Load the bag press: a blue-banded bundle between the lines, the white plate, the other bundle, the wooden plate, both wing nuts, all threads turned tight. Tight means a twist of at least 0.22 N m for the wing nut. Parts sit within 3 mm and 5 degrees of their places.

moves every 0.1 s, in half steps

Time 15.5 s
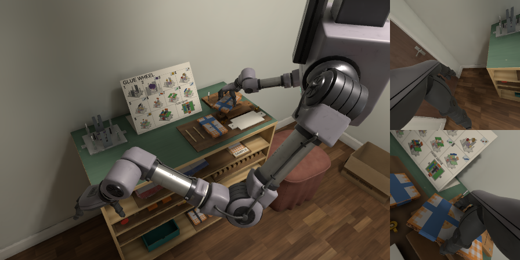C541 R550723568501600499422501563090t515494624i525600626m505598625r485598621l462595607e640651522 L433678356500600500597500474096t515512623i526395624m505394625r484394622l460398603e533654345

R519500591503536501500
R497498600503532501500
R476500600500526500500
R466510595500520500500
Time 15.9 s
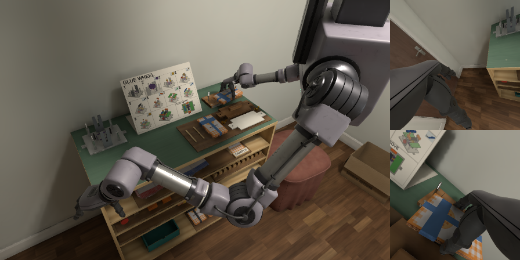C541 R551724586500600500438500578090t515494624i525600626m505598625r485598621l462595607e632651529 L433678356500600500597500474096t515512623i526395624m505394625r484394622l460398603e533654345

R466522583503516501500
R474532555503510501500
R482534529502504499500
R492522510
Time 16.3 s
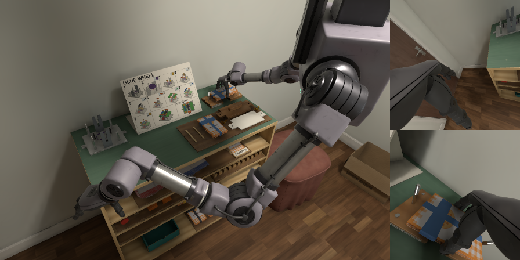C541 R545730602500600500446500584090t515494624i525600626m505598625r485598621l462595607e615654529 L433678356500600500597500474096t515512623i526395624m505394625r484394622l460398603e533654345

R497508502t501520502r500495501
hold
hold
hold
hold
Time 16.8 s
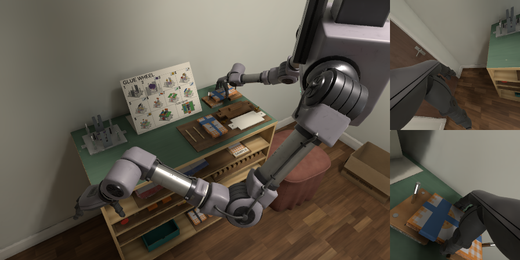C541 R544731602500600500446500584090t515494624i525600626m505597625r485597622l462595607e613655528 L433678356500600500597500474096t515512623i526395624m505394625r484394622l460398603e533654345

hold
R500506500500500504500
R501512497499500510500
R501514497499500510500
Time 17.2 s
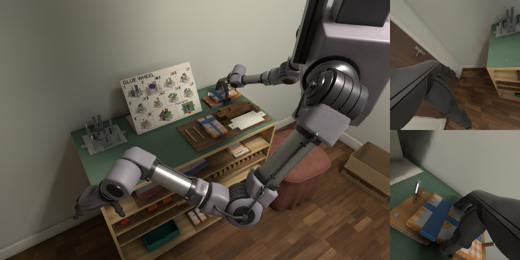C541 R544732602496600500446498584090t515494624i525600626m505597625r485597622l462595607e613655528 L433678356500600500597500474096t515512623i526395624m505394625r484394622l460398603e533654345

R500512500501500506500
hold
R500502500
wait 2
R500502500t501515502i499494501m500496500r500497500
Rt500505501i500498501m500499500r500499500
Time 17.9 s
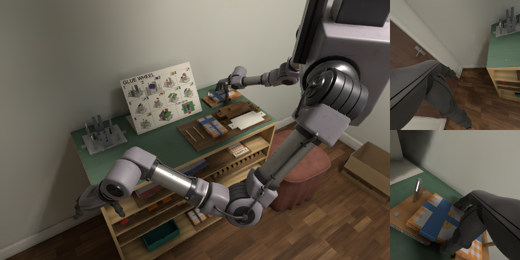C541 R544734602494600501446496584090t515493624i525600626m505597625r485597622l462595607e613656527 L433678356500600500597500474096t515512623i526395624m505394625r484394622l460398603e533654345

R500502500t500499500i500501500m500501500r500501500
Rl500501500
Ri500502499m500501500r500501500l500501499
R500498500t500500501m500502500r500502500l500502499
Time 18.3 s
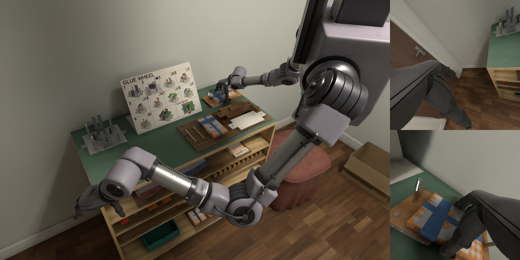C541 R544734602494600501446496584094t515491623i525600626m505599625r485598622l462594607e613656527 L433678356500600500597500474096t515512623i526395624m505394625r484394622l460398603e533654345

R499480503t500498500m500503500r500503500l499504498
R499458503t501496499i500503499m500508500r499507500l499506497
R502446496i501506498l499506497
R509450483t500498500m500504500r500504500l499506497
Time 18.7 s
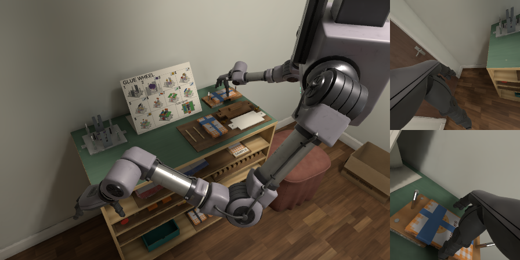C541 R544725601494600501446496584096t515487623i525600626m505606625r484605622l461597606e619653529 L433678356500600500597500474096t515512623i526395624m505394625r484394622l460398603e533654345

R524470453499500498500i501506498l499506497
R537490429t500501500r500501500
R545502415498500497500
R546502410498500497500
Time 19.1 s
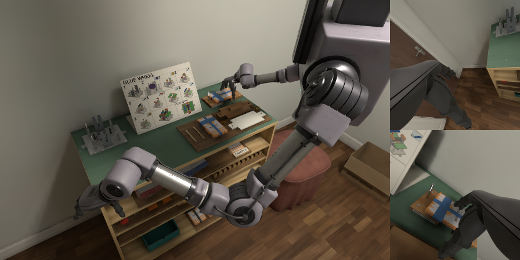C541 R551722588496600501447497584096t515488623i526603625m505606625r484606622l460602603e635650528 L433678356500600500597500474096t515512623i526395624m505394625r484394622l460398603e533654345

R545502411
R546502410498500497500
R546502410
R546504410498500497500
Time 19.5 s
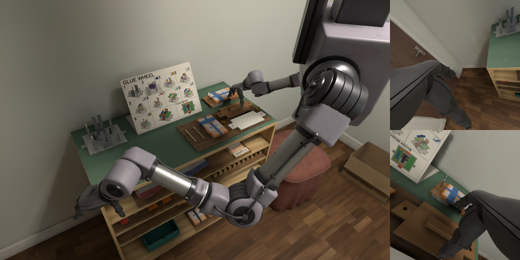C541 R563722566498600501447498585096t515488623i526603625m505606625r484607622l460602603e649647521 L433678356500600500597500474096t515512623i526395624m505394625r484394622l460398603e533654345

R548506409
R546510410501500497500
R543518419
R536522427499500498500
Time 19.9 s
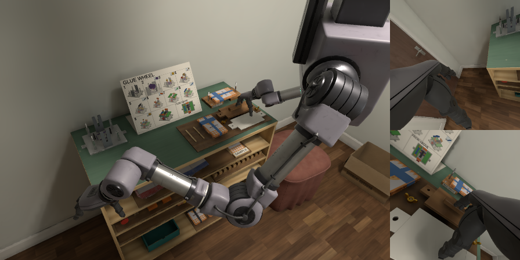C541 R573725547499600501447499585096t515488623i526603625m505606625r484607622l460602603e659648506 L433678356500600500597500474096t515512623i526395624m505394625r484394622l460398603e533654345

R529522443
R520518463
R510510482
R503504493
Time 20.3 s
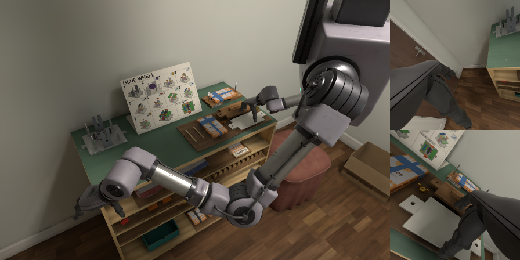C541 R576728540500600501447499585096t515488623i526603625m505606625r484607622l460602603e662650496 L433678356500600500597500474096t515512623i526395624m505394625r484394622l460398603e533654345

R500500500
hold
hold
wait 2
R499518503
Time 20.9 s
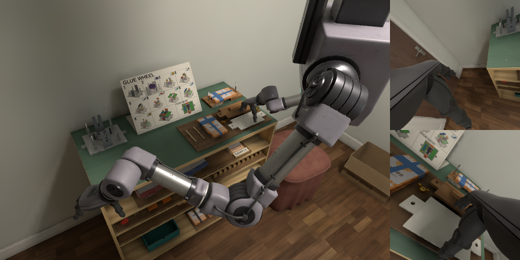C541 R576728540500600501447499585096t515488623i526604625m505606625r484607622l460602603e662650496 L433678356500600500597500474096t515512623i526395624m505394625r484394622l460398603e533654345

R500536504
R501540502497500499500
R500534500
R500518500
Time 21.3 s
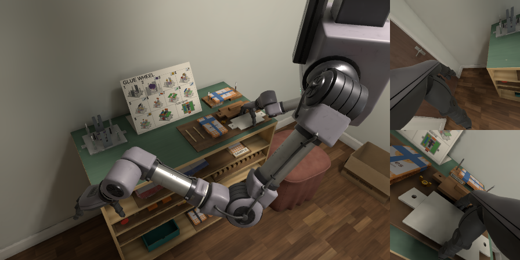C541 R577736541500600500447500585096t515488623i526604625m505605625r484607622l460602603e659653494 L433678356500600500597500474096t515512623i526395624m505394625r484394622l460398603e533654345

R500506500m500502500
R500502500500500500500
hold
hold
hold
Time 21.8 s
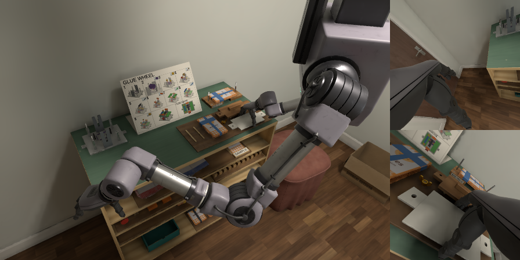C541 R577737540500600500447500585096t515488623i526604625m505607625r484607622l460602603e659653493 L433678356500600500597500474096t515512623i526395624m505394625r484394622l460398603e533654345

R500502500t500506502i500499500m500498500r500499500l500499500
Rt500508502i500496501m500495500r500495500l501497502
Rt500506502i500499500m500495500
R500502500t500505501i500501500m500495500r500495500
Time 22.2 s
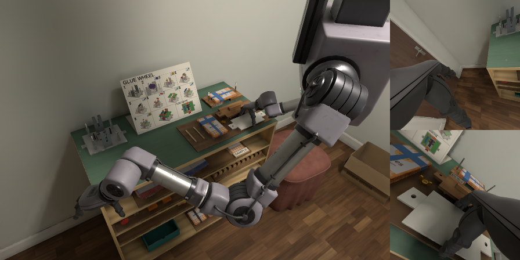C541 R576737541500600500447500585096t515489623i526602625m505602625r484602622l461600604e659653493 L433678356500600500597500474096t515512623i526395624m505394625r484394622l460398603e533654345

Rm500495500r500495500l500498501
Rt500507502i500499500m500499500l501497502
Rt500514503i500494501m500498500r500498500
Rt500522504i499491503m500497501r500497501
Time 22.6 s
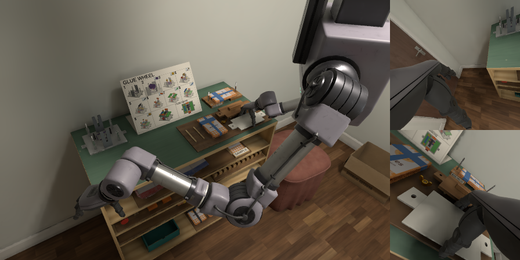C541 R576737541500600500447500585096t514489623i526602626m505600625r484600621l462595607e658653494 L433678356500600500597500474096t515512623i526395624m505394625r484394622l460398603e533654345

Rt501525504m500496501
R500498500
R499478503i499491502m500495500
R496454509t501521503i499490503m500494500
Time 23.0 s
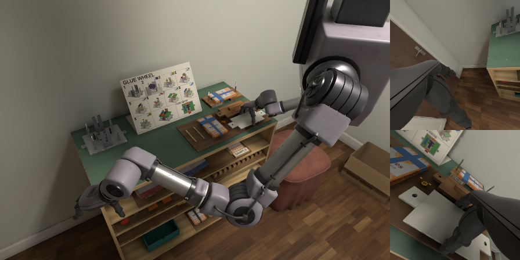C541 R576734541500600500447500585095t515492624i526603625m505602626r484601622l462595607e659653494 L433678356500600500597500474096t515512623i526395624m505394625r484394622l460398603e533654345

R486440532
R471440557
R458450578
R454464590
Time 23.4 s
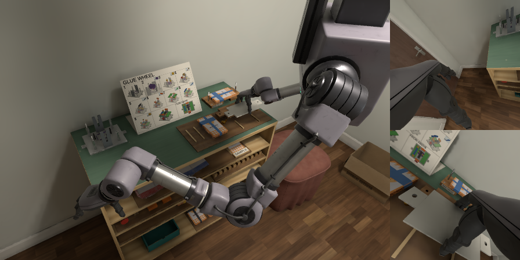C541 R570722554500600499447501585095t515492624i526603625m505601625r484601622l462595607e659647510 L433678356500600500597500474096t515512623i526395624m505394625r484394622l460398603e533654345

R454472595
R453474593
R452474591
R453474593503498501500
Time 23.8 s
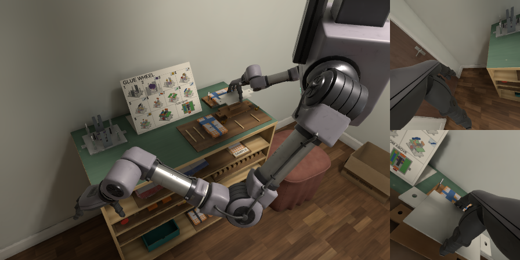C541 R559717575500600499447501585095t515492624i526603625m505601625r484601622l462595607e648643527 L433678356500600500597500474096t515512623i526395624m505394625r484394622l460398603e533654345

R452478596
R453484593
R451492590500500500500
R455500580
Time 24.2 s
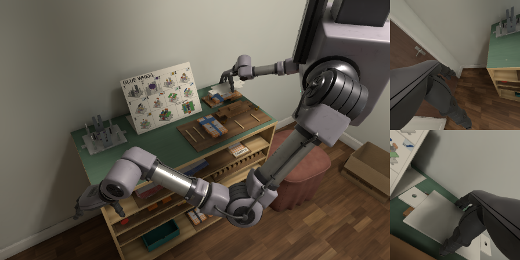C541 R549714595500600499446501584095t515492624i526603625m505601625r484601622l462595607e633645534 L433678356500600500597500474096t515512623i526395624m505394625r484394622l460398603e533654345

R466512560
R478520537
R490516515
R498506504
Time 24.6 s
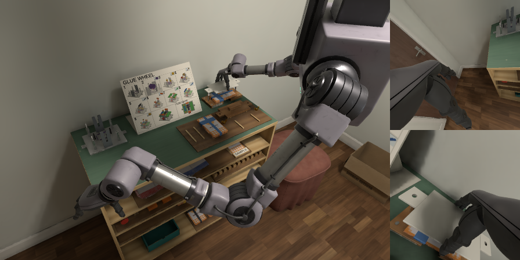C541 R544717602500600499446501584095t515492624i526603625m505601625r484601622l462595607e622649534 L433678356500600500597500474096t515512623i526395624m505394625r484394622l460398603e533654345

hold
hold
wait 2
Rt501519503i499488503
hold
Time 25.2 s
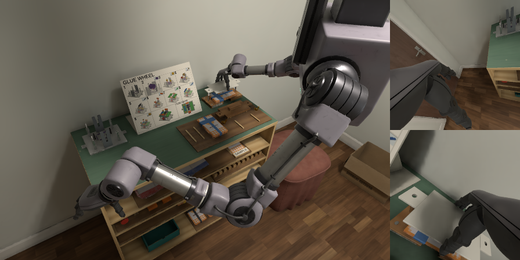C541 R544717602500600500446500584095t515492624i526603625m505601625r484601622l462595607e622649534 L433678356500600500597500474096t515512623i526395624m505394625r484394622l460398603e533654345

hold
R500500500
R500502500499502498500
R500504500496502498500
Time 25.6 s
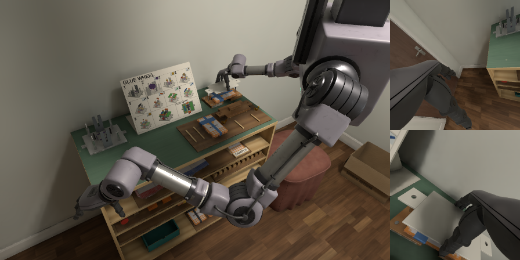C541 R544718602501600499447501585095t515491624i526602626m505601625r484601622l462595607e621649534 L433678356500600500597500474096t515512623i526395624m505394625r484394622l460398603e533654345

R500508500
R501510502
R500510500
R499508498
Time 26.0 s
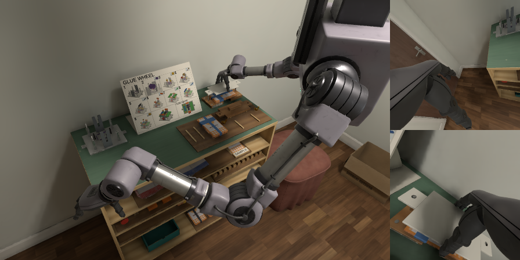C541 R545719602501600498447502585095t515491624i526602626m505601625r484601622l462595607e620650533 L433678356500600500597500474096t515512623i526395624m505394625r484394622l460398603e533654345

R500506500
hold
hold
hold
R500502500
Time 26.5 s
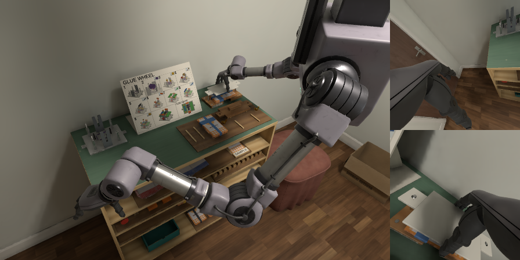C541 R545720602501600498447502585095t515491624i526602626m505601625r484601622l462595607e619651533 L433678356500600500597500474096t515512623i526395624m505394625r484394622l460398603e533654345

R500506500
R500510500
R500510500
R500510500
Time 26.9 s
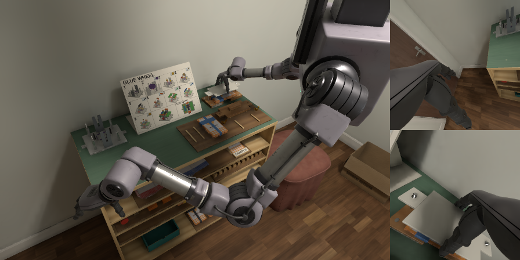C541 R545723602501600498447502585095t515491624i526602626m505601625r484601622l462595607e618651532 L433678356500600500597500474096t515512623i526395624m505394625r484394622l460398603e533654345

R500510500
R499512498
R499510498
R500510500
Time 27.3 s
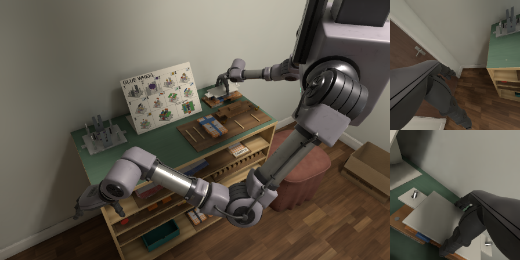C541 R545725602501600498447502585095t515491624i526602626m505601625r484601622l462595607e617652531 L433678356500600500597500474096t515512623i526395624m505394625r484394622l460398603e533654345

R500512500
R500512500
R502498499
hold
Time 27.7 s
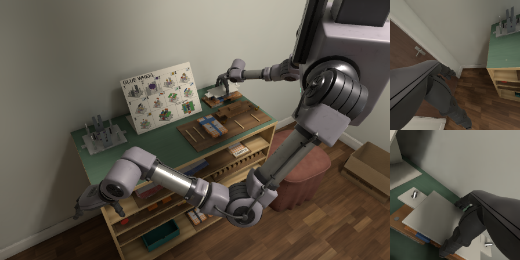C541 R544725602501600498447502585095t515491624i525601626m505600625r484600622l462595607e616653530 L433678356500600500597500474096t515512623i526395624m505394625r484394622l460398603e533654345

hold
hold
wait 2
R500500500
R500502500
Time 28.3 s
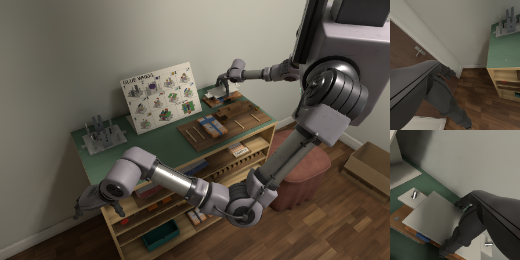C541 R544725602501600498447502585095t515491624i525601626m505600625r484600622l462595607e616653530 L433678356500600500597500474096t515512623i526395624m505394625r484394622l460398603e533654345

R502502503
R502500508
hold
R501498502
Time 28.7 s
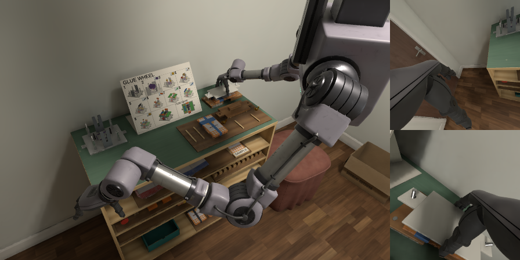C541 R545726603501600498447502585095t515491624i525601626m505600625r484600622l462595607e616653531 L433678356500600500597500474096t515512623i526395624m505394625r484394622l460398603e533654345

R500498493
R499498487
hold
R501502495
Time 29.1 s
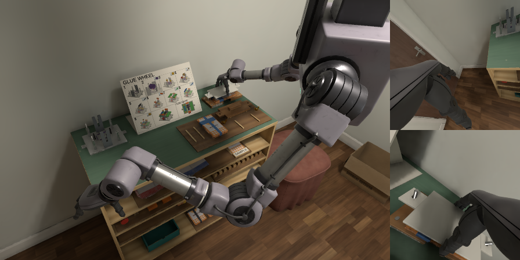C541 R545725602501600499447502585095t515492624i526602626m505601625r484601622l462595607e617653530 L433678356500600500597500474096t515512623i526395624m505394625r484394622l460398603e533654345

R500502500
R500502504
hold
hold
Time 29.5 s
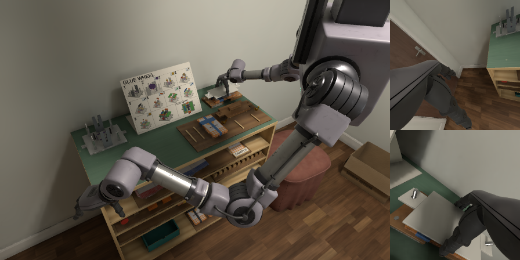C541 R545726602501600498447502585095t515491624i526602626m505601625r484601622l462595607e616653530 L433678356500600500597500474096t515512623i526395624m505394625r484394622l460398603e533654345

hold
hold
R500502500
R500506500
R499510498
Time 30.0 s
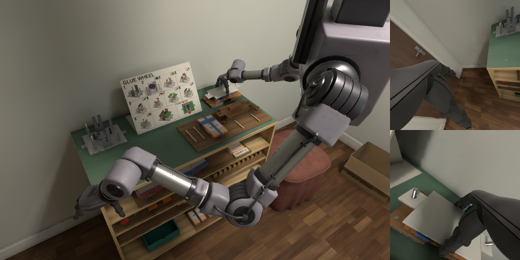C541 R545726602501600498447502585095t515491624i526602626m505601625r484601622l462595607e616653530 L433678356500600500597500474096t515512623i526395624m505394625r484394622l460398603e533654345

R499510498
R499510498
R500510500502500499500
R500510500
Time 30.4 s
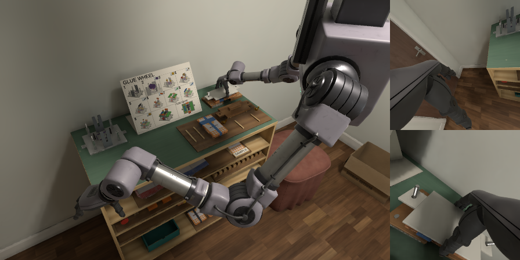C541 R545729602501600499447502585095t515491624i526602626m505601625r484601622l462595607e614654529 L433678356500600500597500474096t515512623i526395624m505394625r484394622l460398603e533654345

R500510500
R500512500
R500508500
hold
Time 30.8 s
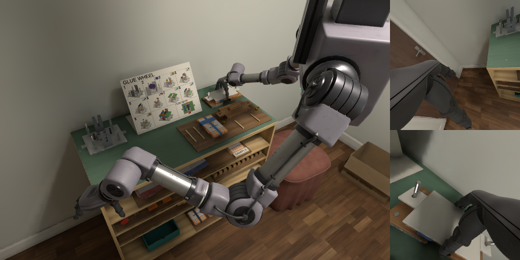C541 R545731602501600499447502585095t515491624i526602626m505601625r484601622l462595607e612655528 L433678356500600500597500474096t515512623i526395624m505394625r484394622l460398603e533654345

hold
R500502500t501513502i500492502m500496500r500497501l500501500
Rt500504501i500498501m500499500r500499500
R500502500t500499500i500501500m500501500r500501500
hold
Ri500501500m500501500r500501500l500501500
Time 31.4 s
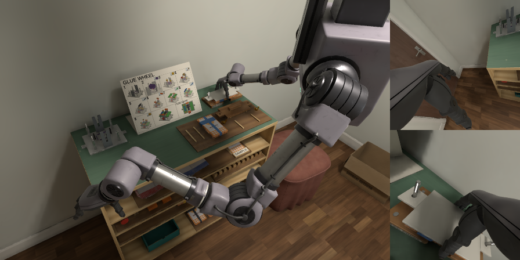C541 R545731602501600499447502585096t515489623i526603625m505602625r484602622l462595607e612655528 L433678356500600500597500474096t515512623i526395624m505394625r484394622l460398603e533654345

R500496500t500501500m500502500r500502500
R501478502t500499500m500503500r500503500l499502499
R500458500t500498499m500503500
R509456480500506500500i500501500m500503500r500503500l499504498
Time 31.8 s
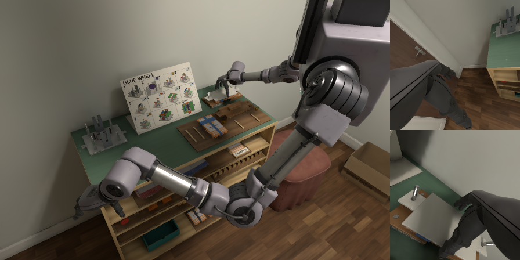C541 R545727602501600499447502585096t515488623i526604625m505604625r484604622l461597606e615653530 L433678356500600500597500474096t515512623i526395624m505394625r484394622l460398603e533654345

R520466455500514500500t500499500l499505497
R532486428500520500500i500501500l499505497
R536496411500526500500
R526502410498532501500
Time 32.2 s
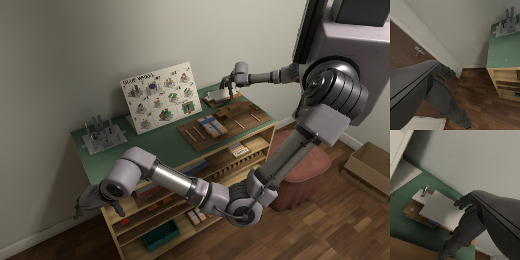C541 R550722591501600500457501590096t515487623i526604625m505606625r484606622l461599605e629653526 L433678356500600500597500474096t515512623i526395624m505394625r484394622l460398603e533654345

R512502418498536501500i500501500
R497502432500538500500
R488502440499538498500
R478502448499538498500
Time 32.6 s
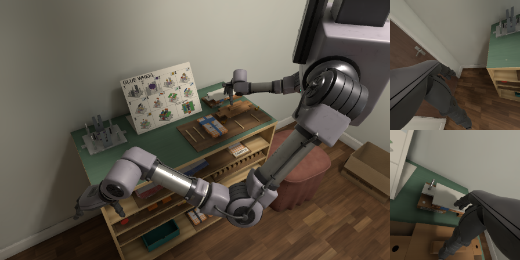C541 R552722574500600499483501599096t515487623i526604625m505606625r484606622l461599605e628661514 L433678356500600500597500474096t515512623i526395624m505394625r484394622l460398603e533654345

R475502454500538500500
R473502455500536500500
R472502456500536500500
R471502459499536498500
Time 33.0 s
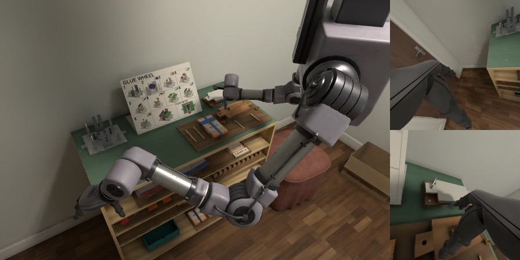C541 R546723562500600499515501599096t515487623i526604625m505606625r484606622l461599605e616667502 L433678356500600500597500474096t515512623i526395624m505394625r484394622l460398603e533654345

R472500461499538498500
R471500459500538500500
R471502459502538499500
R474502460502536499500
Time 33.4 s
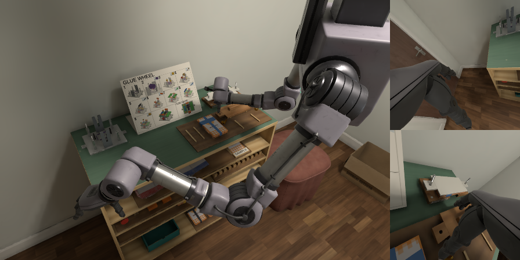C541 R539723554500600500543500590096t515487623i526604625m505606625r484606622l461599605e602670494 L433678356500600500597500474096t515512623i526395624m505394625r484394622l460398603e533654345

R471500459500536500500
R472502461500536500500
R471502459500538500500
R470502453500538500500
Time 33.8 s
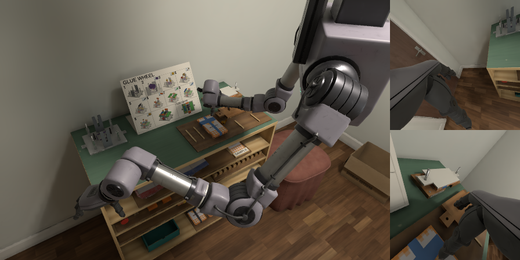C541 R534723546500600500564500577096t515487623i526604625m505606625r484606622l461599605e589669488 L433678356500600500597500474096t515512623i526395624m505394625r484394622l460398603e533654345

R469504448500536500500
R469510437500532500500
R470514430500528500500
R476514440499516498500
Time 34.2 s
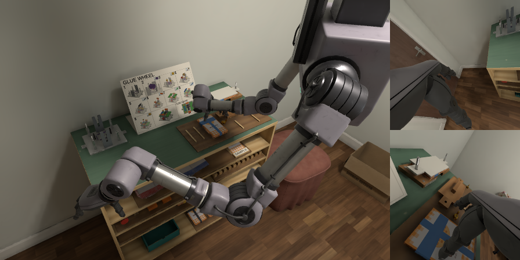C541 R527725531500600501583500555096t515487623i526604625m505606625r484606622l461599605e578666481 L433678356500600500597500474096t515512623i526395624m505394625r484394622l460398603e533654345

R485512455499506498500
R493506476
hold
hold
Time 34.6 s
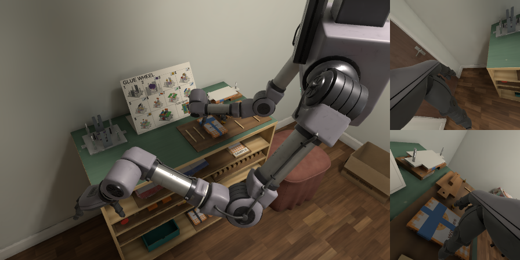C541 R524726525501600501585499553096t515487623i526604625m505606625r484606622l461599605e575665478 L433678356500600500597500474096t515512623i526395624m505394625r484394622l460398603e533654345

R501500502
hold
hold
hold
R502518499
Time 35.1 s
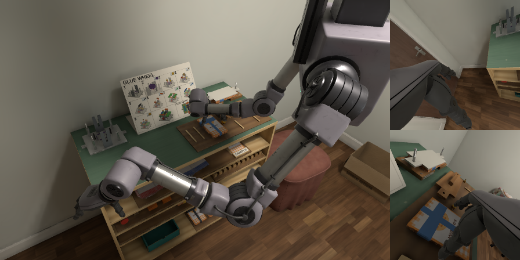C541 R524726525501600500585499553096t515487623i526604625m505606625r484606622l461599605e576665478 L433678356500600500597500474096t515512623i526395624m505394625r484394622l460398603e533654345

R503536498
R502540499
R501534502
R498518501499500503500
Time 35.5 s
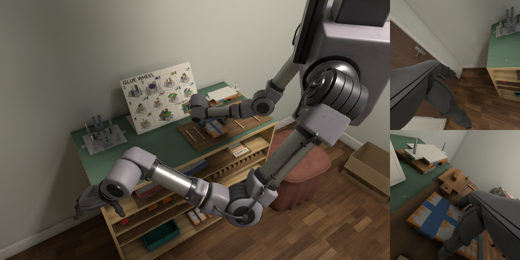C541 R525734525501600500585499553096t515487623i526604625m505606625r484606622l461599605e574665479 L433678356500600500597500474096t515512623i526395624m505394625r484394622l460398603e533654345

R500506500
hold
hold
Rt500502501i500498501m500498500r500498500l501497501
